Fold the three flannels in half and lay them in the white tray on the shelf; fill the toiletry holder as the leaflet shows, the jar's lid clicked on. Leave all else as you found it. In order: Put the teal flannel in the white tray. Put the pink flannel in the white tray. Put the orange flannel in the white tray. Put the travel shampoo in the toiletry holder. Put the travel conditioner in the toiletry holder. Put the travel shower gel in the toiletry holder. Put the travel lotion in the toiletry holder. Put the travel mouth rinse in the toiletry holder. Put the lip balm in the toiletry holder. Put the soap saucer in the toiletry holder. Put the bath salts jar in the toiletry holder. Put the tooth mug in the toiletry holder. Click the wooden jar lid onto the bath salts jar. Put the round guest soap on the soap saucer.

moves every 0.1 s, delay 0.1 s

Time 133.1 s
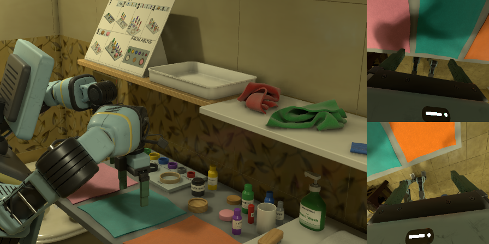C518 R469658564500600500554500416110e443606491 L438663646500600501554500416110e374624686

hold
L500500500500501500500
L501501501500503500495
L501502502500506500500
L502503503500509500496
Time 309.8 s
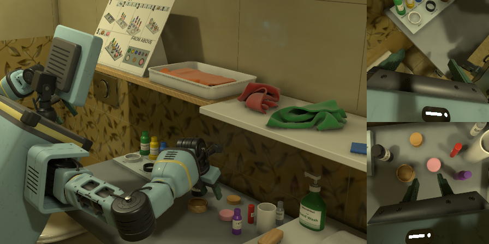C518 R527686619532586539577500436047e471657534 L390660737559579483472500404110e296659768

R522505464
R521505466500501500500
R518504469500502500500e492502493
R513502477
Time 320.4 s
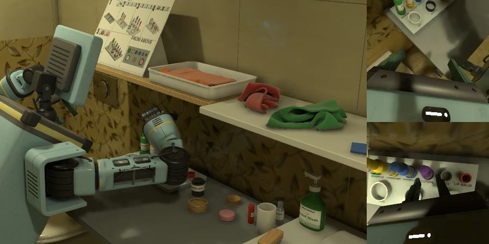C518 R490691718528586542583499445038e495661622 L390660737559579483472500404110e296659768

R521495465498505502500e508495468
R527498462498506502500
R530499460497506502500
R532500461497505502500
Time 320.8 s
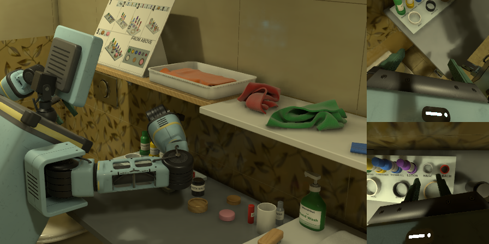C518 R498688702529588538579500439041e498659608 L390661737559579483472500404110e297660768

R533500461497505502503
R534500462498505502500e500498466
R535499462498505501500e498497467
R535499463498505501500e497499469 Le497497499
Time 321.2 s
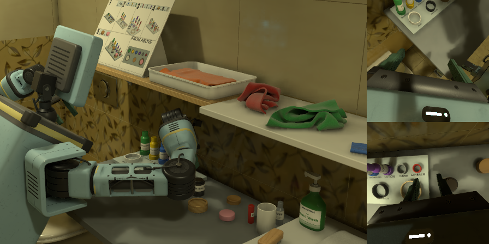C518 R512688685529590532574500433044e499659593 L390660737559579483472500404110e297660768

R535499463499505501500e497500473
R535500463499505501500e496500474
R535498464499504501500
R535498463498504501500
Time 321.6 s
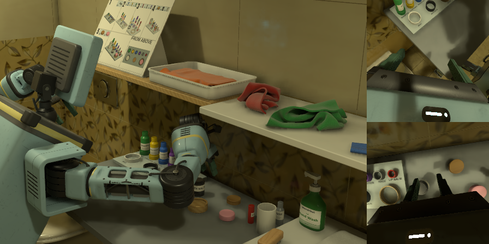C518 R528687668530591528569500428044e497659580 L390660737559579483472500404110e296659768

R535500463498505501500
R535500464499505501500
R535499464499504501500
R535498463498504501500e497496490
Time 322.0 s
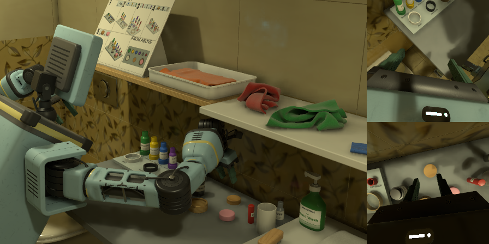C518 R543687652529592525564500423044e495659572 L390660737559579483472500404110e296659768

R533499464498504501500e498495493
R532500465499503501500e498497494
R531500467499502501500
R530501468499502500500
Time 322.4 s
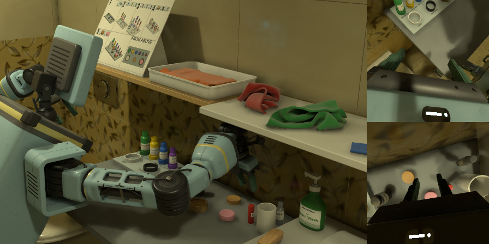C518 R558687635528593522560500420044e494658568 L390660737559579483472500404110e296659768

R529501469
R528501470
R525501473500501500500
R518501481
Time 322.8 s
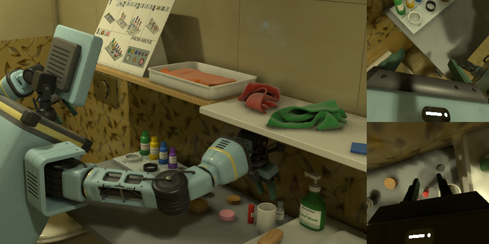C518 R571687621528594521559500419044e494658569 L390660737559579483472500404110e296659768

R512500488499501500500
R506500494
hold
hold
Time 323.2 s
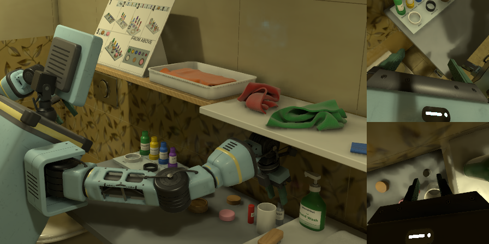C518 R576687615528594520558500419044e495657571 L390660737559579483472500404110e296659768

R501504501
R502509502500500500497
R504514504
R505518506
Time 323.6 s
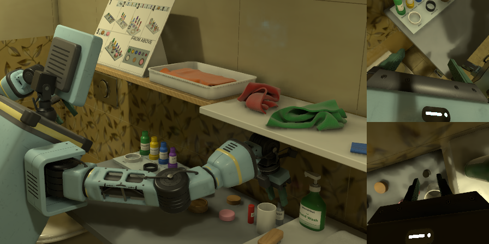C518 R577689616528594520558500419042e495658571 L390660737559579483472500404110e296659768

R505519506
R505518504e501503504
R504515503
R503512503
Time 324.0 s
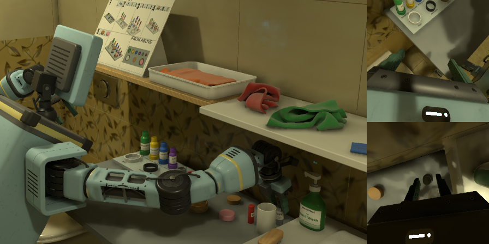C518 R579698618528594520558500419041e496660574 L390660737559579483472500404110e296659768

R503510502
R502507501
R501503501
hold
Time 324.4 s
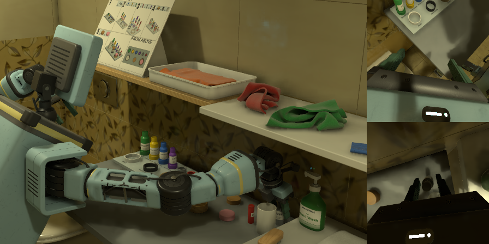C518 R580702619528594520558500419041e496662575 L390660737559579483472500404110e296659768

hold
R500499500500500500494
hold
R500500500500500500494
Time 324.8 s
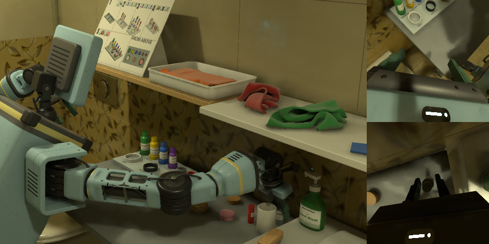C518 R580702619528594520558500419035e496662575 L390660737559579483472500404110e296659768

R500500500500500500494
R500500500500500500494
R500500500500500500494
R500500500500500500494
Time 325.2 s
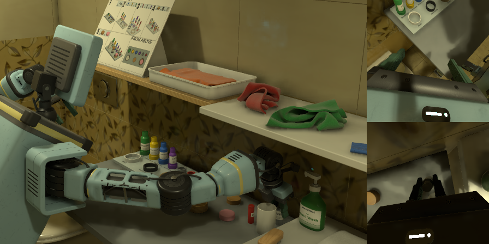C518 R580702619528594520558500419025e496661575 L390660737559579483472500404110e296659768

hold
R500500500500500500494
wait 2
R500497500
R500494501
R499489501
R498485502
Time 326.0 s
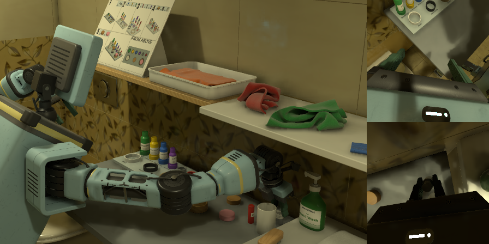C518 R580701619528594520558500419025e496661576 L390660737559579483472500404110e296659768

R496483505
R493484511
R488487517
R483488522
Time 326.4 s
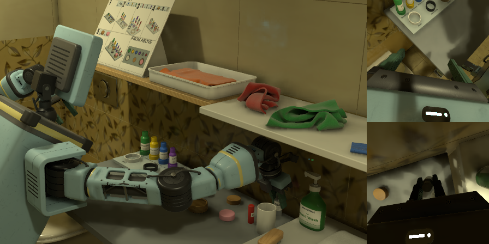C518 R578694621528594520558500419025e496659576 L390660737559579483472500404110e296659768

R479491526500499500500
R476494530500498500500e500498500
R472497534500497500500e500497500
R469499537500496500500
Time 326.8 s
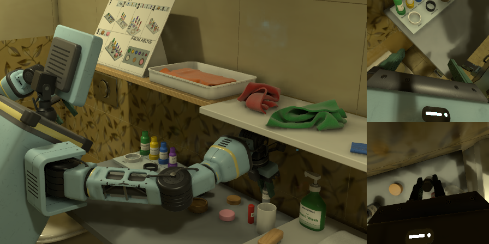C518 R570690633528594520559499419025e496658576 L390660737559579483472500404110e296659768

R468501538500496501500
R468500539501496501500
R468501538501496501500
R468501538500496500500
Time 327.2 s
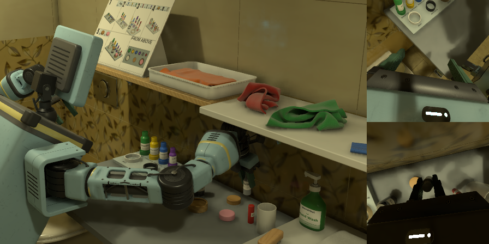C518 R556689650527594521564499423025e497659579 L390660737559579483472500404110e297660768

R468500539500496500500
R468500539500496500500e503496521
R468500538500496500500
R468499538500496501500
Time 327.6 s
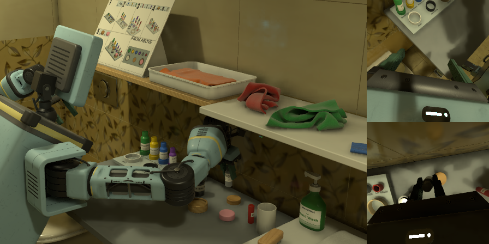C518 R542690667526594523568499427025e498659586 L390660737559579483472500404110e297660768

R468501538500496501500
R468501539501496500500
R468500538501496500500
R468500537500496500500e498496531
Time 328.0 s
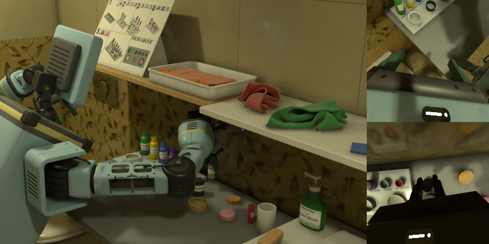C518 R528690684524594525572500431025e499659598 L390661737559579483472500404110e296659768

R470500536500496500500e497495530
R472500533500497500500e496497529 Le499499498
R475501528500498500500
R477501525
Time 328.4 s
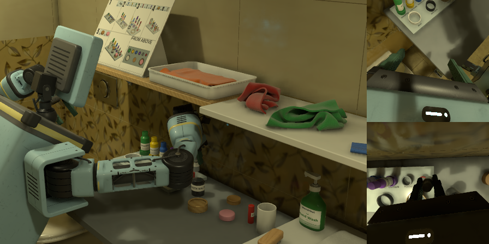C518 R514690700523594525576499435025e497658612 L390661737559579483472500404110e297660768

R480502523501499500500
R482502520
R487504515500499500500
R491505510
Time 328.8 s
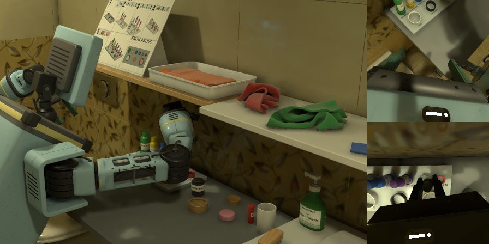C518 R505691710522594526577500436025e495658621 L390660737559579483472500404110e296659768

R496505504
R499504501
hold
R500501500
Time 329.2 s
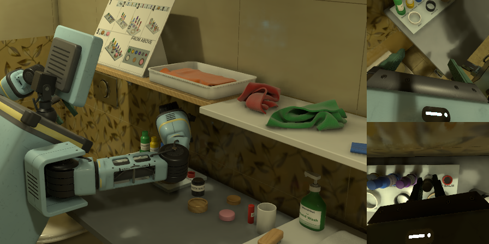C518 R503693713522594526577499437025e494659624 L390660737559579483472500404110e296659768

hold
hold
R500501500
R500502500
R500504500
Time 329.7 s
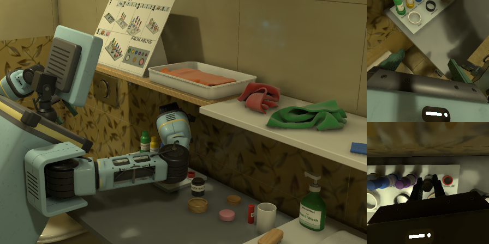C518 R503693713522594526577499437025e494659624 L390660737559579483472500404110e296659768

R500505500
R500506499
R500507499
R500507500
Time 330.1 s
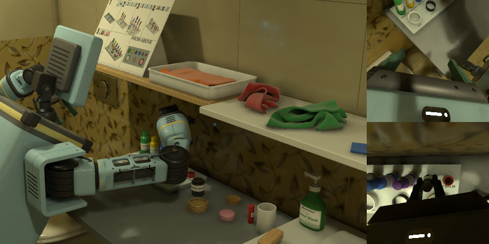C518 R503696713522594526577499437025e494661623 L390660737559579483472500404110e296659768

R500506501
R500505500
R500504500e500498499
Le498499499
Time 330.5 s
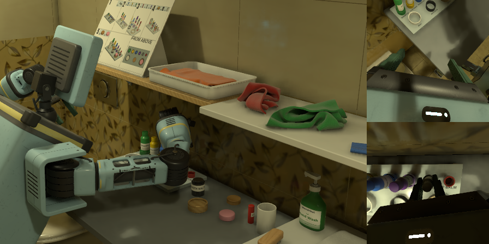C518 R503698713522594527577499437025e494662623 L390660737559579483472500404110e296659768

hold
hold
hold
R500502500500500500511
hold
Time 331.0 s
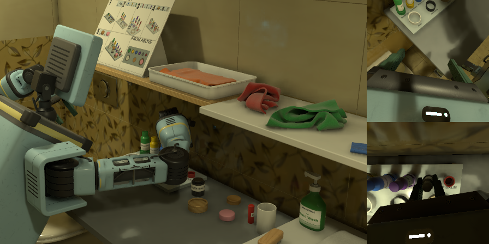C518 R503698713522594527577499437025e494661623 L390661737559579483472500404110e296659768

hold
R500499500
hold
hold
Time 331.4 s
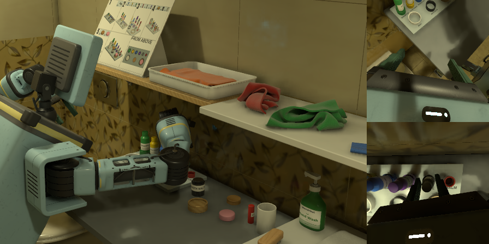C518 R503698713522594526577499437036e494661623 L390660737559579483472500404110e296659768

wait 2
R498497498
R495494494
R491489488
R489485484
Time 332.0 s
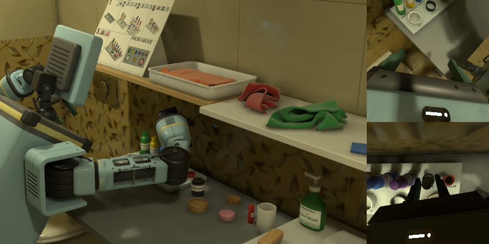C518 R502697712523594527577499437036e495661622 L390660737559579483472500404110e296659768

R492484479500501500500
R497486475500503500500
R508489469501506500500
R517492464501508499500
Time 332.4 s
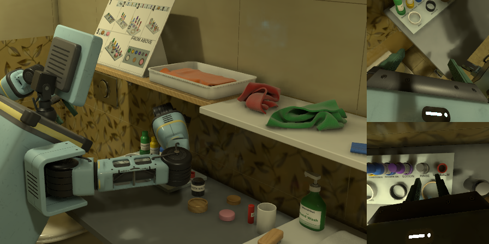C518 R499690703524594526576499435036e497659615 L390660737559579483472500404110e296659768

R523495460501510499500e505498461
R526496460501511499500e503497461
R527497460501512499500e501499462
R526498459501512499500e499500463
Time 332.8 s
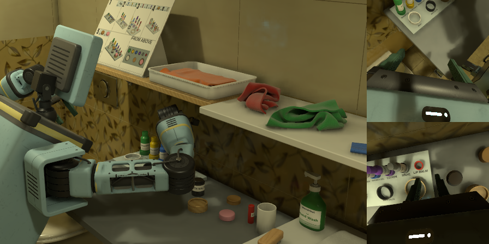C518 R508687686529592525566500425036e499658598 L390660737559579483472500404110e296659768

R526499458501514499500
R527499458500515499500
R527500459500515499500
R526500459500515499500
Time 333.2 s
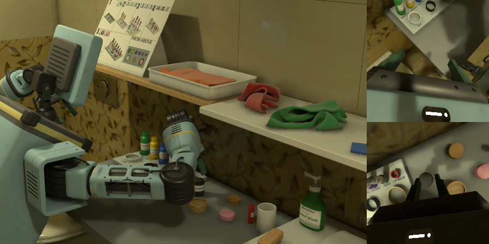C518 R520687667535592519548500413036e498658583 L390660737559579483472500404110e296659768

R526500458500515499500
R526500458500515499500e492498472
R526501458500515499500e492496476
R526500460500515499500
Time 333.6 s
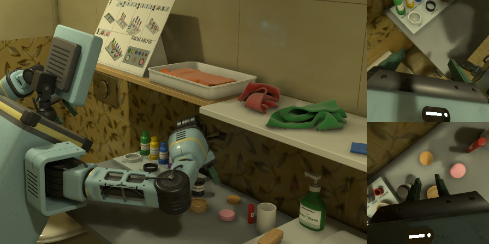C518 R531687648540591511527500404036e494659570 L390660737559579483472500404110e296659768

R525500461500514499500
R524501463500513500500
R522502466500511500500
R520502470500509499500
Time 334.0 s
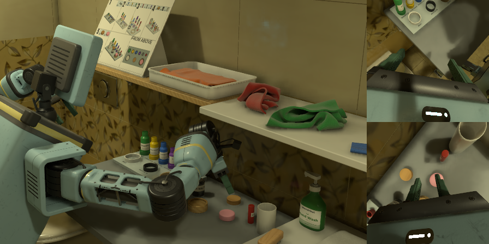C518 R542687631542591502506500400036e491659561 L390660737559579483472500404110e296659768

R515501478500507499500
R509501486500505500500
R504500493
hold
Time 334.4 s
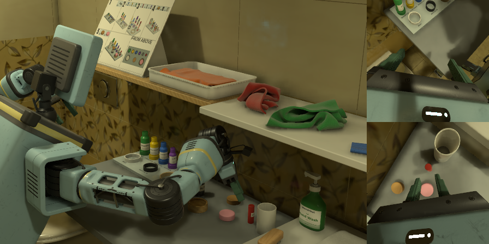C518 R549688621542591498494500400036e489659557 L390660737559579483472500404110e296659768

hold
hold
R503503500
R507507500
R511511500
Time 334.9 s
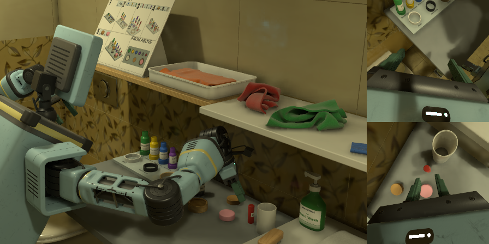C518 R549688620542591498494500400036e489659557 L390660737559579483472500404110e296659768

R514514499
R513516499
R511516499
R509514499e501501502
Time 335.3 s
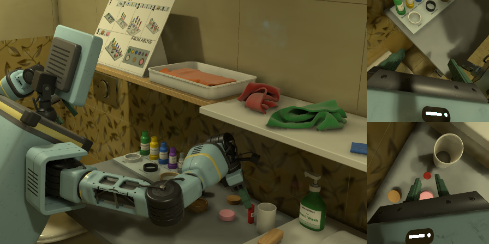C518 R555694620542591498494500400036e490661559 L390660737559579483472500404110e296659768

R507512500e500499500
R504509500
R502506500
R501502500
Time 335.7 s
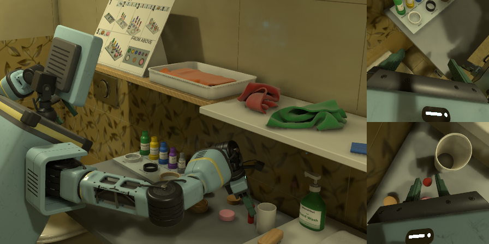C518 R558700620542591497494500400036e490661559 L390661737559579483472500404110e296659768

R500501500
hold
hold
R500500500500500500494
hold
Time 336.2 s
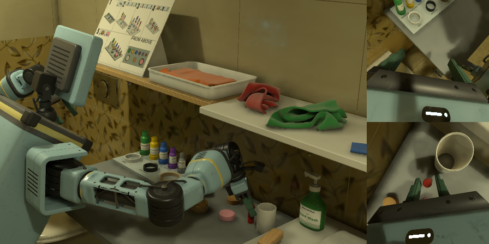C518 R558700620542591498494500400036e490661559 L390660737559579483472500404110e296659768

R500500500500500500494
hold
R500500500500500500494
hold
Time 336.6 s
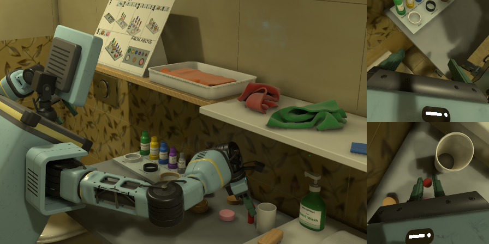C518 R558700620542591498494500400024e490661559 L390660737559579483472500404110e296659768

R500500500500500500494
hold
R500500500500500500494
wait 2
R500497500
R500494501
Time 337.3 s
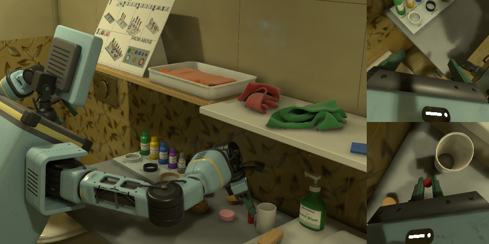C518 R558700620542591498494500400019e490661559 L390660737559579483472500404110e296659768

R499489502
R499485503
R497484508500498500500
R494485514500497500500
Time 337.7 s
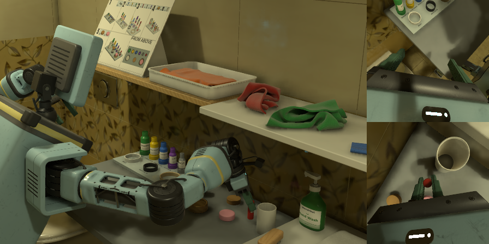C518 R558696620542591498494500400019e490660560 L390660737559579483472500404110e296659768

R491488522500495500500
R490491528500494500500
R488493531499493500500
R487494533500492500500
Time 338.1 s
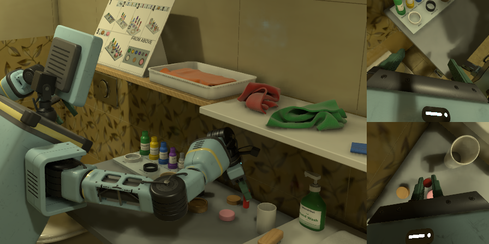C518 R554690629542591501501500400019e493659565 L390660737559579483472500404110e297659768

R485496536500490500500
R483498539500489500500e506498520
R482499542500488500500e506496522
R481499543500486500500
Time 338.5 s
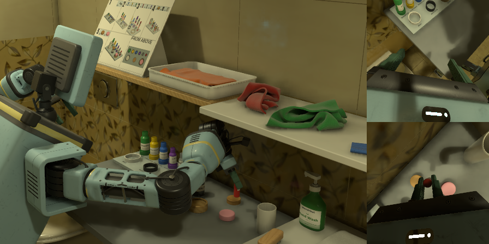C518 R548688645542591506516500401019e495659574 L390660737559579483472500404110e296659768

R480500543500486500500
R480500544501486500500
R480500542501487500500
R479500540500487500500e503498527
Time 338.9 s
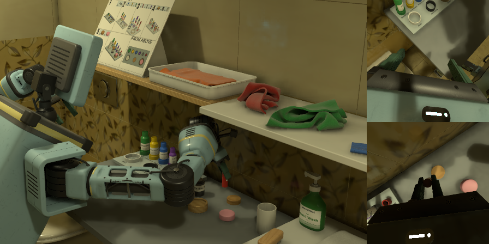C518 R539688665540590515536500407019e498659585 L390660737559579483472500404110e296659768

R478500536500489500500e502497525
R477500533500490500500e500499521
R476501530501491500500e500499520 Le496497498
R476501528501492500500
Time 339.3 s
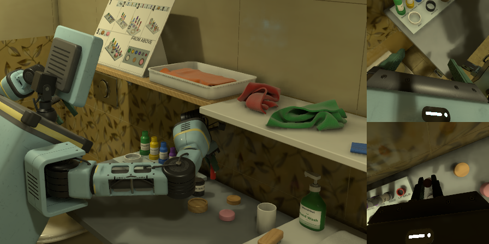C518 R530688681536591522552500415019e499659596 L390660737559579483472500404110e296659768

R476502527500492500500
R477500527500492500500
R477501525500492500500
R479502523500493500500
